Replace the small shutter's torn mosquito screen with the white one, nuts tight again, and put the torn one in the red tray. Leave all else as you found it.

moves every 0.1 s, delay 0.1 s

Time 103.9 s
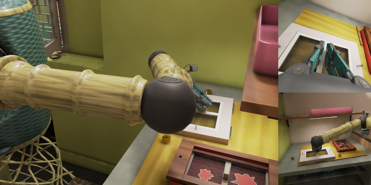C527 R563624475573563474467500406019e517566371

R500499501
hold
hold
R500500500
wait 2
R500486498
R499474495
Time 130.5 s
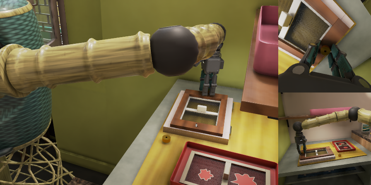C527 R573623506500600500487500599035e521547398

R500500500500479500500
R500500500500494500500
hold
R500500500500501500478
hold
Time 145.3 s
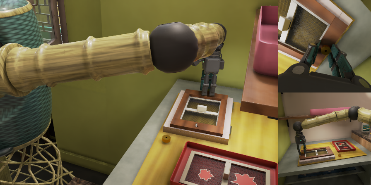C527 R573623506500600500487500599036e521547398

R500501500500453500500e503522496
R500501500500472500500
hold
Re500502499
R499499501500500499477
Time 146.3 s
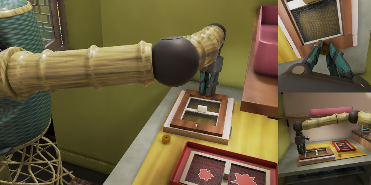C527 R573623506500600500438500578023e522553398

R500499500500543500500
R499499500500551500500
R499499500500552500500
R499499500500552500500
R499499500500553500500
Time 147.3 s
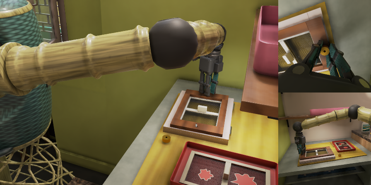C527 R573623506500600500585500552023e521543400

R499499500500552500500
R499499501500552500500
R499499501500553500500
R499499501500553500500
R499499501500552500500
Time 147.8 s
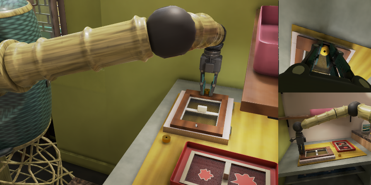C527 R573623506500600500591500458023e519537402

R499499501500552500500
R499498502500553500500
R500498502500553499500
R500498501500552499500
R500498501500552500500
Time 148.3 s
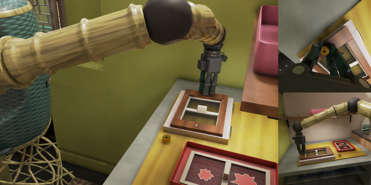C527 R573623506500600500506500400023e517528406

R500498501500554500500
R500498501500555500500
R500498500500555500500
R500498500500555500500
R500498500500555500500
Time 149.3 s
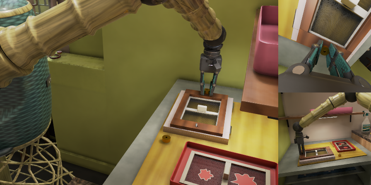C527 R573624506500600500406500533023e509509421

hold
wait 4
R499498501
hold
hold
R499498500500500500513
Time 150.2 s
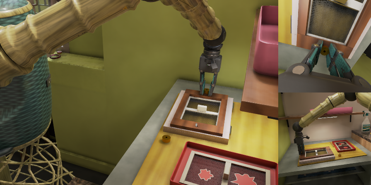C527 R573624506500600500407500536023e509509422

R499498501
hold
hold
R500501499
R500500499499486500500
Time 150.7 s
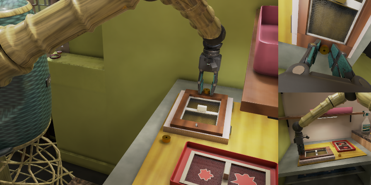C527 R573623507500600500407500536036e509509422

R500500499500464500500
R500500500500450500500
R501500499500446500500
R500500500500445500500
R500500500500445500500
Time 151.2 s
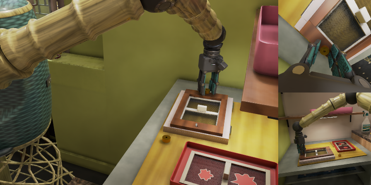C527 R573623506500600500404500472036e512515415

R500500500500445500500
R500501500500445500500
R500500500500445499500
R500500500500446500500
R500500500500447500500
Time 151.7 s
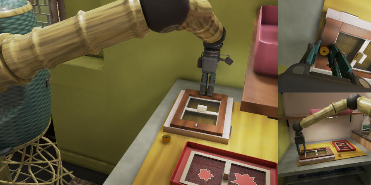C527 R573623506500600500474500403036e516525408

R500501500500448500500
R500500500500448500500
R500500500500448500500
R500500500500448500500
R500500500500448500500
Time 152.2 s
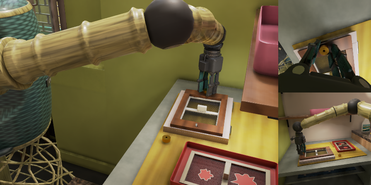C527 R573623506500600500566500425036e519533404

R500500500500448500500
R499500500500447500500
R500500500500448500500
R500499500500448500500
R500500500500447500500
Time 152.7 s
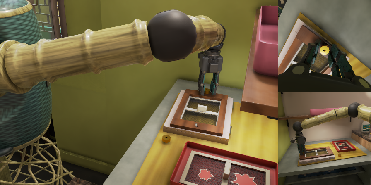C527 R573623506500600500599500513036e520540401

R500501500500447500500
R500500500500448500500
R500500501500448500500
R499500500500448500500
R500500500500448500500
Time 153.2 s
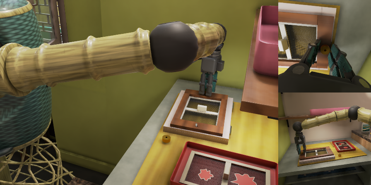C527 R573623506500600500544500590036e521545399

R500500500500448499500
R500501501500447499500
R499500501499448500500
R500499500499461500500
R500499500500482500500
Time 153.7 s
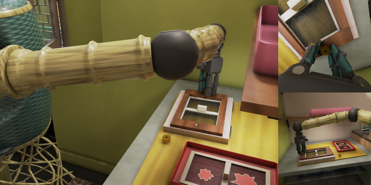C527 R573623506500600500451500587036e522549399

hold
R500500500500500500477
hold
hold
hold
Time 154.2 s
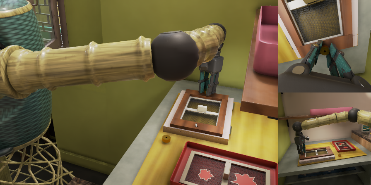C527 R573623506500600500437500578024e522550398

hold
R499500500500514500500
R499500500500534500500
R499500500500547500500
R499500500500552500500
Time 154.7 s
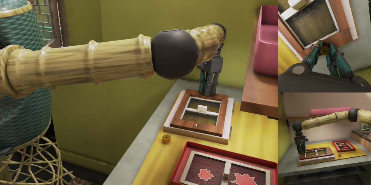C527 R573623506500600500465500594024e522549399

R499500500500553500500
R499500500500552500500
R499500500500552500500
R499500500500552500500e499495501
R499500500500552500500
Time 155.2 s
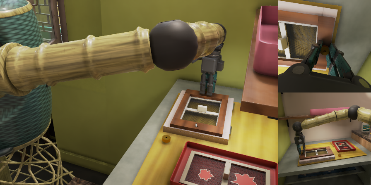C527 R573623506500600500558500581024e521544400

R499500500500552500500
R499500501500552500500
R499500501500552500500
R499500501500552500500
R499500502500552500500
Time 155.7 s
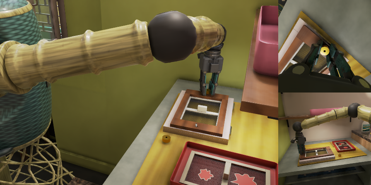C527 R573623506500600500600500498024e520540401

R499500502500552500500
R499500501500552500500
R499500501500552500500
R499500501500552500500
R499500502500552500500
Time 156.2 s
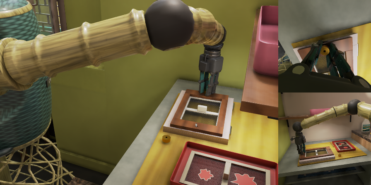C527 R573623506500600500555500417024e519533404

R499500502500552500500
R500500501500552500500
R500500501500551500500
R500500502500552500500
R500500501500552500500
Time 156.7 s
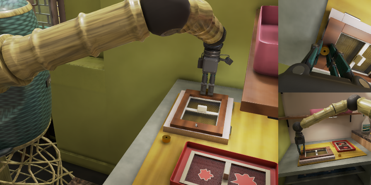C527 R573624506500600500463500407024e517526408

R500500501500552500500
R500500501500552500500
R500500501500546500500
R500500501500538500500
R500500501500525500500
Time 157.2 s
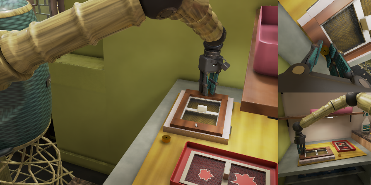C527 R573624506500600500404500472024e513518414

R500500501500511500500
hold
hold
R500500501500500500519
hold
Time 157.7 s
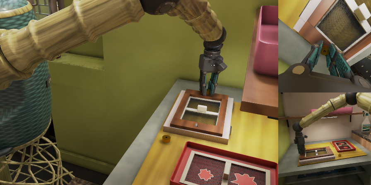C527 R573624506500600500401500488023e512516415

hold
hold
hold
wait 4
R500501500
hold
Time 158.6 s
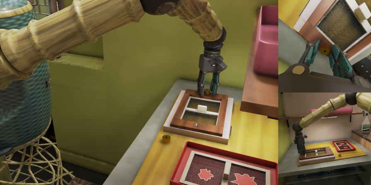C527 R573624506500600500401500488042e512516416

hold
hold
R499487499
R497475497500497500500
R492477489500487499500
R486487480500476500500
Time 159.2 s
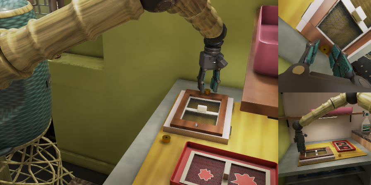C527 R573619506500600500401500486042e511513414

R480495471500465500500
R476498464500458500500
R472499461500454500500
R472499460499453500500
R473501460499453501500
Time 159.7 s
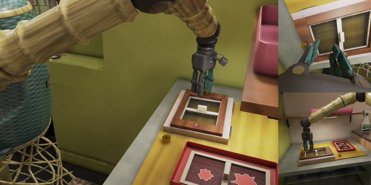C527 R562615490501600501430501428042e508511392

R473501460499453501500
R472503459499453501500
R472503459499452500500
R473505460500453500500
R473506460500453501500
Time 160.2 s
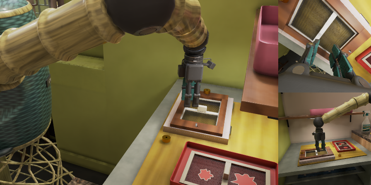C527 R547616468501600500512500401042e502515365

R472508460499452501500
R472508460499452501500
R472508461499453501500
R473508461499455500500
R478507467499462500500
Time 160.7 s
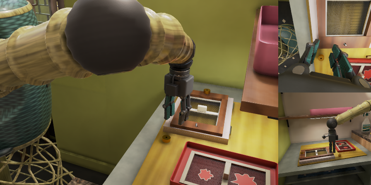C527 R532620446500600501584500446042e491523340

R483505476499471501500
R491503488499484501500e492509486
hold
R500500500
R500500501500500500500
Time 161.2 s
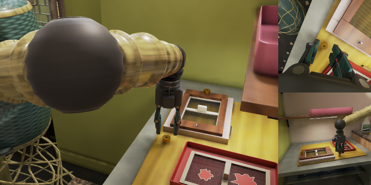C527 R525622435500600500599500488042e483529328

hold
R499501500
R499512500
R499523501
R500524501
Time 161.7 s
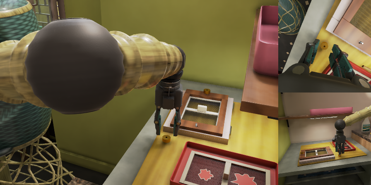C527 R524626435500600500599500488042e485531329

R500518500
R500509500
hold
R500500500
R499500500500500500471
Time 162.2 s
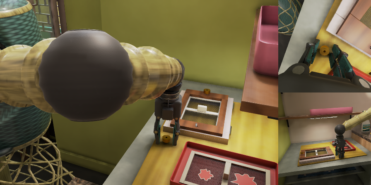C527 R524632435500600500599500488042e486532329

hold
hold
hold
hold
hold
R500486500
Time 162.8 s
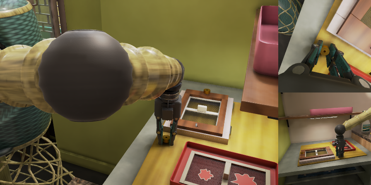C527 R524633435500600500599500488023e486533329

R501473500
R504467501
R510469502
R522479504
R532490505e510498512
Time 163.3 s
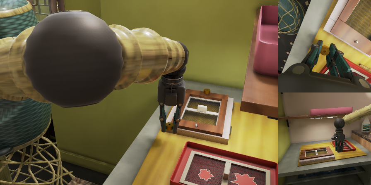C527 R528619436500600501599500488023e483527329

R539497506e515503516
R542499507e517504518
R536500506
R526500504
R514500502
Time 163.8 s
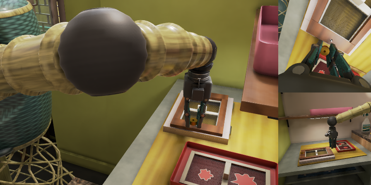C527 R548618439499600500599501488023e491528338

hold
R500500501
hold
R500499502
R500501507
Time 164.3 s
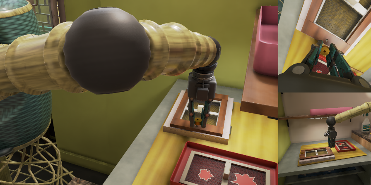C527 R550618439500600500599500488023e492528338

R501503511
R501503514
R501503514
R501503509
R501503503
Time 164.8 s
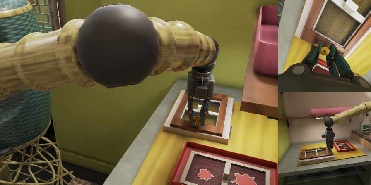C527 R550620445500600500599500488023e495528343

R500503500
R499504499500499500500
R500504501500492500500
R500503501500482500500
R500503501500467500500
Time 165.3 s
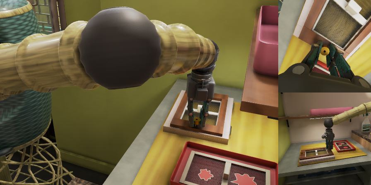C527 R550621445500600500600500496023e496529343

R499502501500457500500
R499500501500468500500
hold
R500499501500498500500
hold
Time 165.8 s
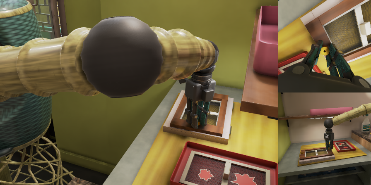C527 R550622445500600500590500543023e496531343

hold
R500501500
R500502500500503500500
R499502500500520500500e500501500
R500500500500540500500
R500500500500550501500
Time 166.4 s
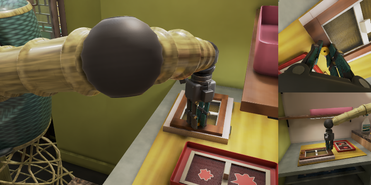C527 R550623445500600500595500532023e496531343

R500500500500552500500
R500500500500553500500
R500500500500553500500
R500500501500552500500
R500500501501553500500e499491504
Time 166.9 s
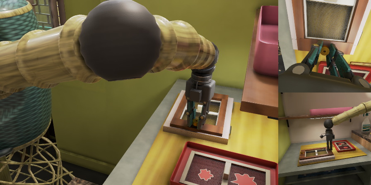C527 R550623445500600500574500433023e496524346

R500500501501553500500
R500500500500552500500
R500500501500552500500
R500500501500553500500
R500500501500553500500
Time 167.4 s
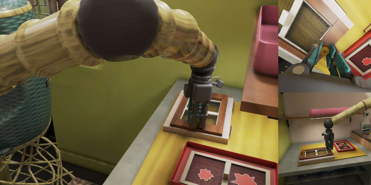C527 R550623445500600500485500401023e495517350

R500500501500552500500e498487508
R500500501501552500500
R500500502501552500500
R500500502500553500500
R500500502500554500500
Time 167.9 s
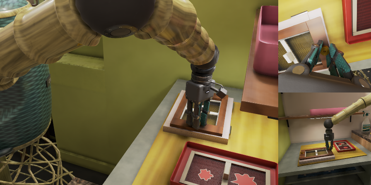C527 R550623445500600500414500448023e494511354

R499500501500550500500
R499500501500530500500
hold
hold
R500500501500500500513
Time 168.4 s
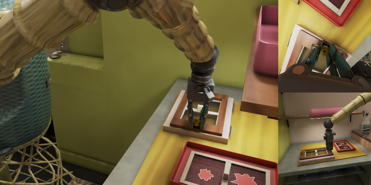C527 R550623445500600500401500513023e492504360

hold
hold
hold
hold
R499500500500486500500
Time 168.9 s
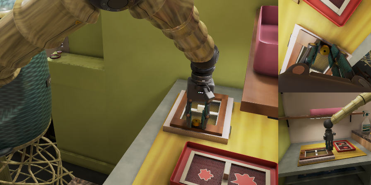C527 R550623445500600500401500513036e493504360

R499500500500464500500
R500500499500450500500e504521484
R501500499500447500500
R500500500500446499500
R500499501500446499500
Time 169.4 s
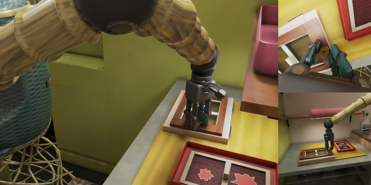C527 R550623445500600500425500434036e494512353

R499500501500447500500
R500500500500446500500
R500500500500447500500e503518490
R500499500499448500500
R500500500500449500500
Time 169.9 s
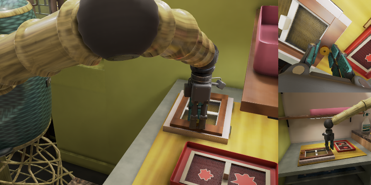C527 R550623445500600500505500400036e495519348

R500500500500449500500
R500500500500449500500
R500500500500448500500
R500500501500449500500e501514493
R499500500500449500500
